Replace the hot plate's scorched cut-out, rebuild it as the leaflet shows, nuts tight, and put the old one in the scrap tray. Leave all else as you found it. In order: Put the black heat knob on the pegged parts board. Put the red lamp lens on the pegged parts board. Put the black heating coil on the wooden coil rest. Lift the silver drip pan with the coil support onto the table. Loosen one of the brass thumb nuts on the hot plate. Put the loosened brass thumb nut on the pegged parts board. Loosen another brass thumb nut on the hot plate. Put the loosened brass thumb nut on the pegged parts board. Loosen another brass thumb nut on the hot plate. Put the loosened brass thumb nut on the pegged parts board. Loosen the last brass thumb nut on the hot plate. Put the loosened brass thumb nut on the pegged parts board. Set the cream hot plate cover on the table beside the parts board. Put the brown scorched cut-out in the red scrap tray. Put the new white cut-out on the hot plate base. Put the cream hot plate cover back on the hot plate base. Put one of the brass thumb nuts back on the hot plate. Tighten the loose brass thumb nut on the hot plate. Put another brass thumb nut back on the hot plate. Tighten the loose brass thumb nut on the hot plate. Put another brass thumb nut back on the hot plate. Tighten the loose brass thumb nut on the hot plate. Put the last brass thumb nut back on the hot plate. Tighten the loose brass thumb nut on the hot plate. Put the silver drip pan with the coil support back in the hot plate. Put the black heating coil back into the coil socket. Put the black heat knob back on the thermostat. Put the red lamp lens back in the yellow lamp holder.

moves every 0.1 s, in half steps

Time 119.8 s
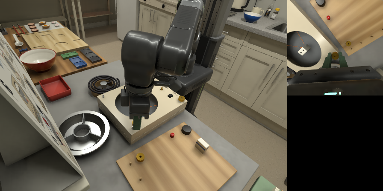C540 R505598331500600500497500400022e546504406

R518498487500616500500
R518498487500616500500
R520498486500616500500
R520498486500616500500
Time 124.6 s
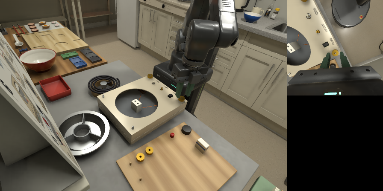C540 R546600371500600501595500530031e566484440

hold
R501500502
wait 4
R500516503
R500532503497500500500
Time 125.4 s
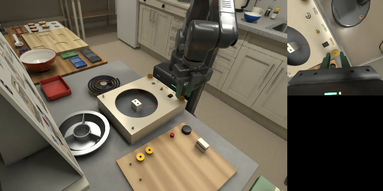C540 R547601371500600501595500530031e566484439

R498526501
R498510501
hold
R501500502
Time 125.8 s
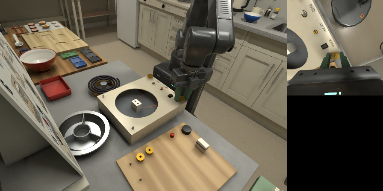C540 R547605371500600500595500530031e566485437

R501500502500500500469
hold
hold
hold
hold
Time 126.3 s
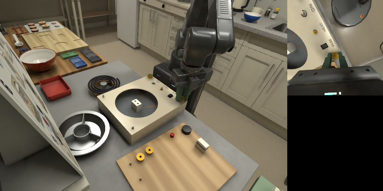C540 R547605371500600500595500530022e566485437

hold
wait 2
R500498503500452500500
R500498503500402500500
R500498503500384500500
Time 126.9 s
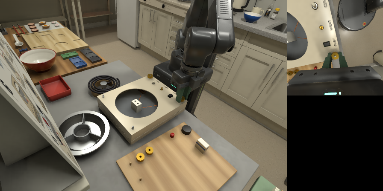C540 R547605371500600500579500561022e566485437

R500498503500382500500
R500498503500382500500
R500498503500382500500
R500498503500382500500
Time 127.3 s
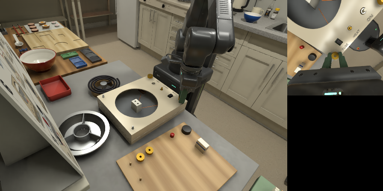C540 R547605371500600500515500599022e566485437

R500498503498382501500
R500498503498382501500
R500500503500382500500
R500500503500382500500
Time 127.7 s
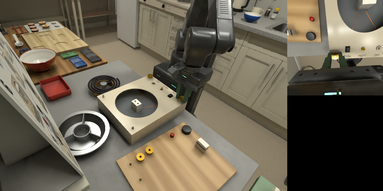C540 R547605371500600500433500575022e566485437

R500500503500382500500
R500500503500382500500
R500500503500382500500
R500500503500382500500
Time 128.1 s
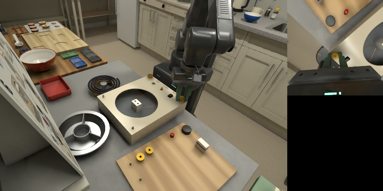C540 R547605371500600500400500496022e566485437

R500500503500380500500
R500500503500380500500
R500500503500382500500
R500500503498382501500
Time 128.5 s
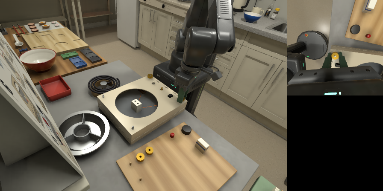C540 R547605371500600500449500414022e566485437

R500500503498382501500
R500500503500382500500
R500500503500382500500
R500500503500382500500
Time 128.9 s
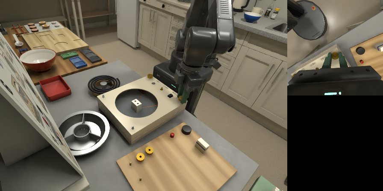C540 R547605371500600500534500406022e566485437

R500500503500382500500
R500500503500382500500
R500500503500390500514
R498500501500430500509
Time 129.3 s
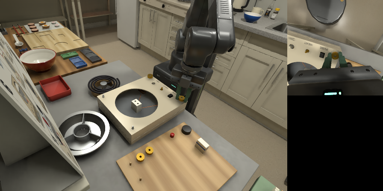C540 R547605371500600500593500464022e566485437

hold
R500500503500496500500
R500500503500508500500
R500498500500548500500
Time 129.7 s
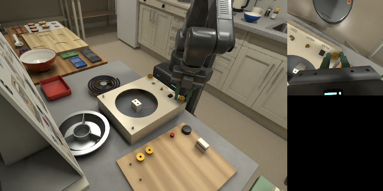C540 R547605371500600500596500473031e566485437

R500498500500590500500
R500498503500610500500
R500498503500614500500
R498500501500616500500
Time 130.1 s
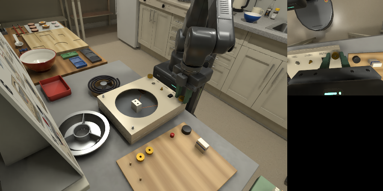C540 R547605371500600500552500415031e566485437

R500500500500616500500
R501498502500616500500
R500498503500614500500
R500500503500614500500
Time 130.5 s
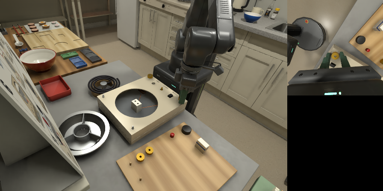C540 R547605371500600500469500405031e566485437

R498500501500616500500
R498498501500616500500
R500498503500614500500
R501498502500614500500
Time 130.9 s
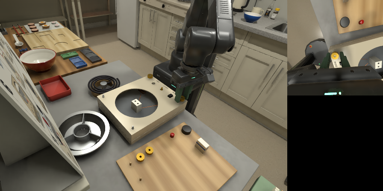C540 R546605371500600500408500461031e566485437

R501500502500614500500
R498500501500614500500
R500498503500616500500
R500498503500616500500
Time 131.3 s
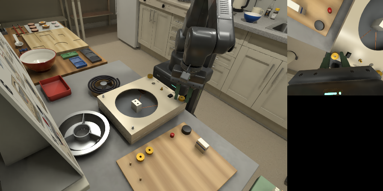C540 R547605371500600500410500544031e566485437

R501498502500614500500
R500500500499614498500
R498500501499614498500
R500498503500616500500
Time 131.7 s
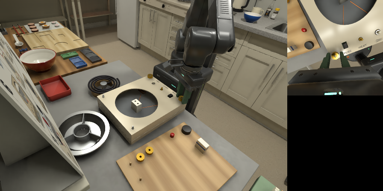C540 R547605371500600500474500597031e566485437

R500498503500608500469
R501498502500568500500
hold
hold
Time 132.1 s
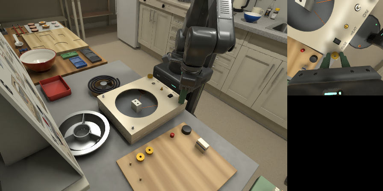C540 R547605371500600500526500597029e566485437

R498500501
hold
hold
hold
R500500503500452500500
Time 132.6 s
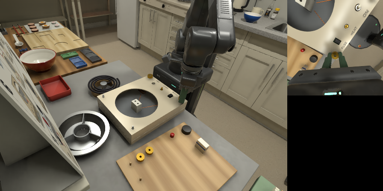C540 R547605371500600500522500598022e566485437

R500500503500406500500
R500500503500388500500
R498500501500386500500
R498500501500384500500
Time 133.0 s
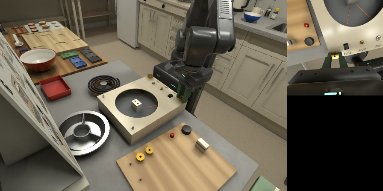C540 R547605371500600500442500582022e566485437

R498500501500384500500
R498500501500386500500
R498500501500386500500
R498500501500384500500
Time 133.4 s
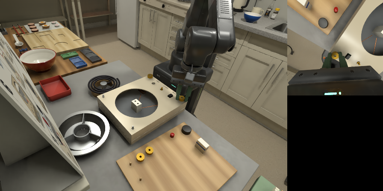C540 R547605371500600500400500510022e566485437

R498500501500384500500
R498500501500386500500
R500500500500386500500
R500500500500384500500
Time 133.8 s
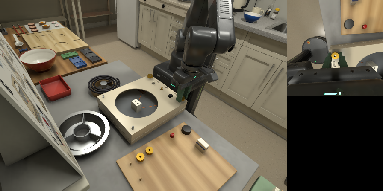C540 R547605371500600500427500431022e566485437

R501500502500384500500
R501500502500386500500
R501500502500386500500
R500500503500384500500
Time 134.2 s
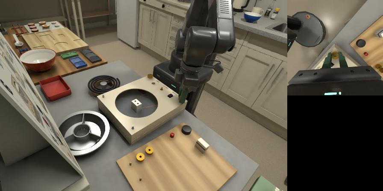C540 R547605371500600500504500400022e566485437

R500500503500384500500
R500502503500386500500
R500502503500386500500
R500502503500384500500
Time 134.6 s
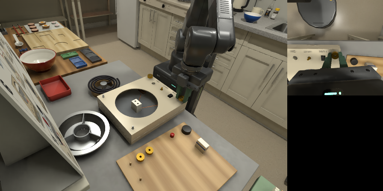C540 R547605371500600500578500438022e566485437

R500502503500392500514
R500502503500432500509
hold
hold
